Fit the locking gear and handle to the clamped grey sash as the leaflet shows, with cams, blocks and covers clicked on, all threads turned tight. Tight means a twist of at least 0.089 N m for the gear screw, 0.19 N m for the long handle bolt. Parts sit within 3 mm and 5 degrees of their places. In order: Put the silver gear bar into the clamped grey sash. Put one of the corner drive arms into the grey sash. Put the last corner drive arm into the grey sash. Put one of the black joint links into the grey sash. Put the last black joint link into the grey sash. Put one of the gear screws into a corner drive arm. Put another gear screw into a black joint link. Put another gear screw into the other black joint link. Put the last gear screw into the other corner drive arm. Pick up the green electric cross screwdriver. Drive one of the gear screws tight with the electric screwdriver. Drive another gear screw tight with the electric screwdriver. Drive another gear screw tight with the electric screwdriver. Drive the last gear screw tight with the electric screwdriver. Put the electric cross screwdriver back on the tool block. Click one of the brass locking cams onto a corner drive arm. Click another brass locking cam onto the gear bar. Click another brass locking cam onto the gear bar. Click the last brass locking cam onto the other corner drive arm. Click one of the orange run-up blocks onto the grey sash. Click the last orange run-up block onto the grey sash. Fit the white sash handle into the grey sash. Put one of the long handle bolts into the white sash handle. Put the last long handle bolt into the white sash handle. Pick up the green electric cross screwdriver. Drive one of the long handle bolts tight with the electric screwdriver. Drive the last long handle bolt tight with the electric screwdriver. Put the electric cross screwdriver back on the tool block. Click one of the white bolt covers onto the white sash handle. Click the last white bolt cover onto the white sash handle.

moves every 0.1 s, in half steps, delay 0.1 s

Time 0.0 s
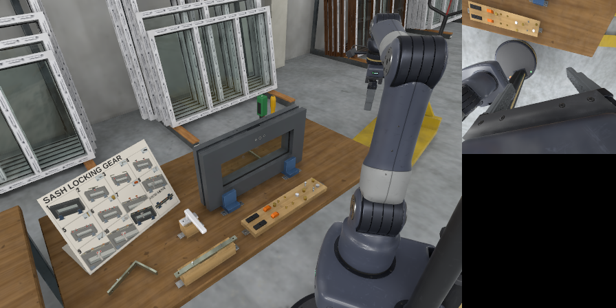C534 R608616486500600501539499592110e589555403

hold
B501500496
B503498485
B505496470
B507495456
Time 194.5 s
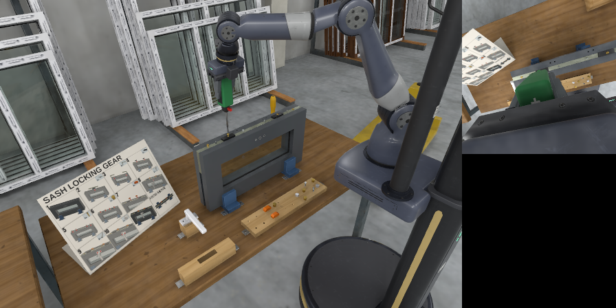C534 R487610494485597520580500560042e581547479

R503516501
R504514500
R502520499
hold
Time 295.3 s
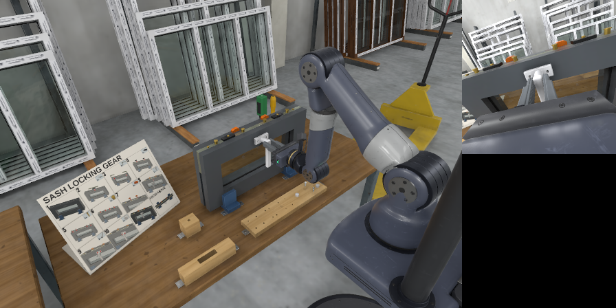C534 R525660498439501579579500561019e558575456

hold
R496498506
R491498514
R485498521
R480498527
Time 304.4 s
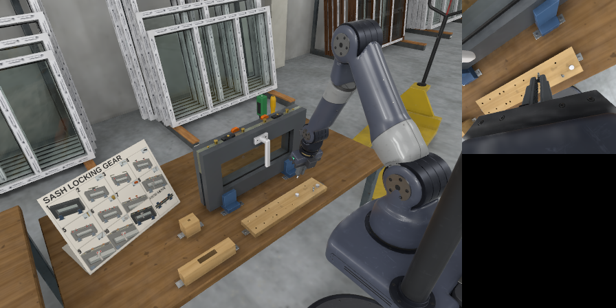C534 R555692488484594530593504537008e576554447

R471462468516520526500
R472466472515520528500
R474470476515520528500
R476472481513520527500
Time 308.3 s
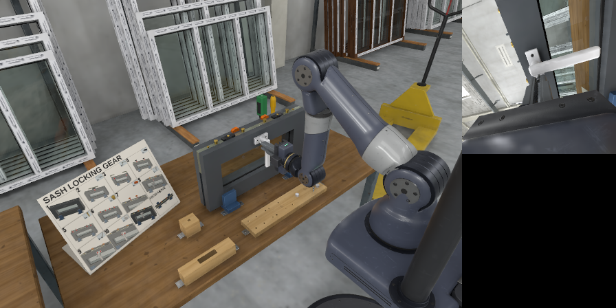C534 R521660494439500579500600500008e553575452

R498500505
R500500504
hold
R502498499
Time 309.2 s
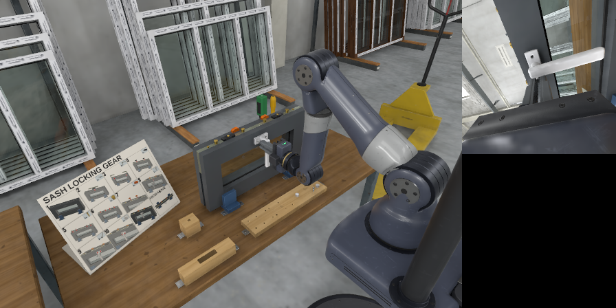C534 R519660496439500579500600500008e554575452

R489498517
R491498514
R494500511
R495500508
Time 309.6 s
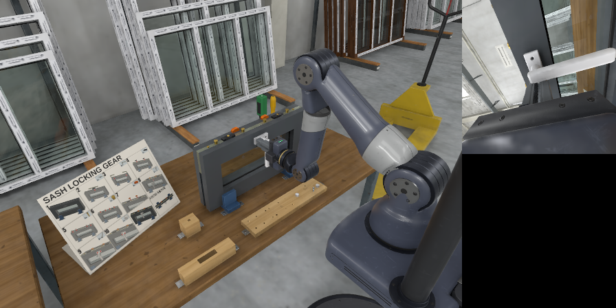C534 R517660499439500579500600500008e554574452

R498498505
hold
hold
R501498502
R501498502501500502510
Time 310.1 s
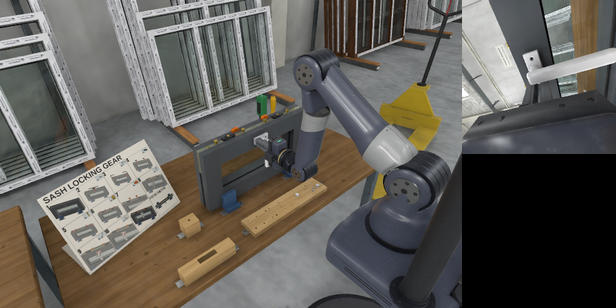C534 R516660500439500579500600500008e554574452

R502498499501500502508
R502500499500500500500
hold
R502498499
hold
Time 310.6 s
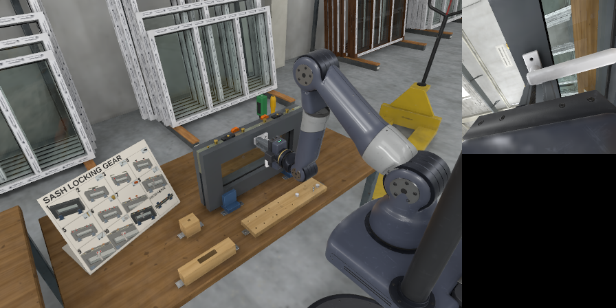C534 R516660500439500579500600500016e554575452

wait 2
R520498475
R538498453
R535500457500500494500
R524504474501500485500
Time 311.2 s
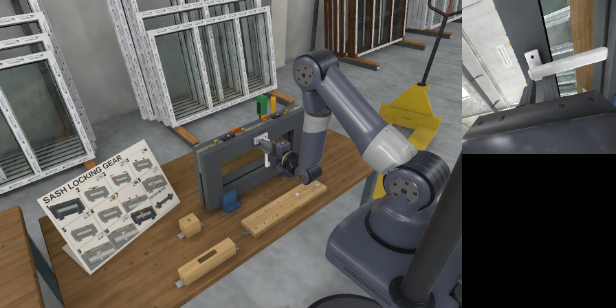C534 R521660494439501579501600500016e553574451

R518508485499498475500
R513512491498498467500
R514514492498498462500
R517518494498496462500
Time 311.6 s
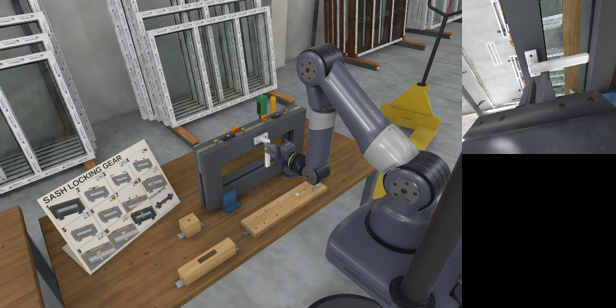C534 R524662490440514579522598499016e557568448

R521520492497496465500
R522520491497494465500
R522522491495492464500
R524524491495492464503
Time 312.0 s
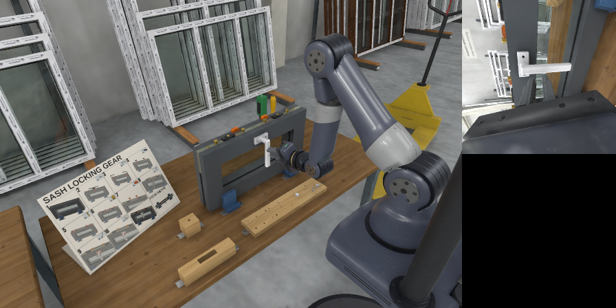C534 R528667489443532576548588499016e561562446

R526524490495492465500
R524524491495490465500
R524524491495488465500
R526522490495488465500
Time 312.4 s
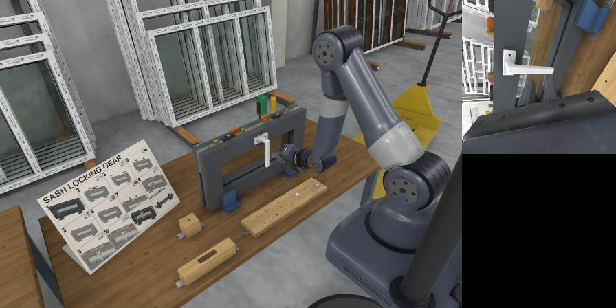C534 R533672487449550571570571500019e565558444

R526522490493488466500
R525524493493486466500
R526524494494484468500
R526522494492482469500
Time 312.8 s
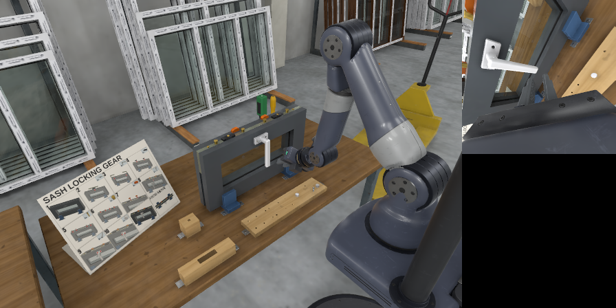C534 R539678485457565563586551506019e569555443

R526522496492482469500
R527522498492482469500
R525522499490482469500
R528524500488480470500
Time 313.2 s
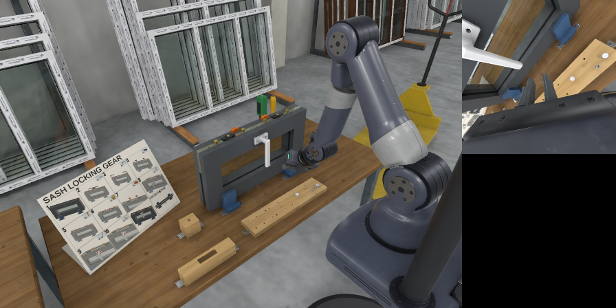C534 R545683485466577554594530516019e572553443

R531526503487480473500
R535528508485480473500
R540532508483480472500
R542536509484480474500
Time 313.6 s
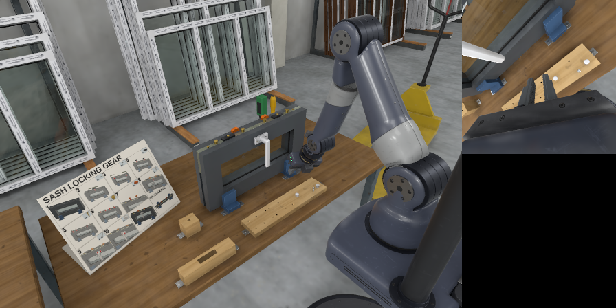C534 R552689486477588541595512529019e575555447

R545538511482482477500
R550540513478482476500
R555544515477480479500
R560548516474480482500
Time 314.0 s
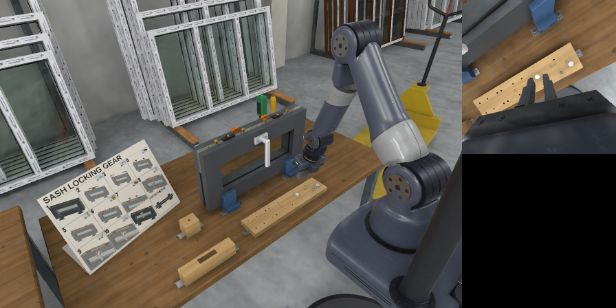C534 R561698489489596524591500542019e578561455

R554546511475480484500
R542538508477480485500
R527526504481482490500
R515514501487484494500
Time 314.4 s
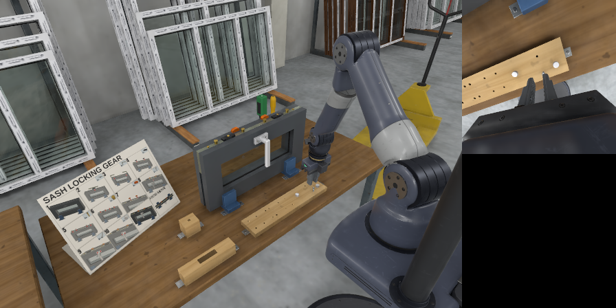C534 R572708491498600505583499556019e582569464

R507506497
R502500499497498499500
R500498500
hold
